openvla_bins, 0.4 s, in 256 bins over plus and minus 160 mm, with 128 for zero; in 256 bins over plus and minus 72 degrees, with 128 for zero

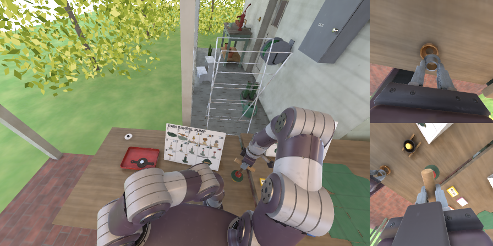R 331 231 738, 0 69 72, 61 -57 55, 23. L 141 508 734, 0 83 56, 100 2 -2, 31. Base. Camera 959, 0 -69 -72

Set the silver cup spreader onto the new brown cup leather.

128 128 128 128 128 128 0 128 130 129 128 128 128 1 128 128 128
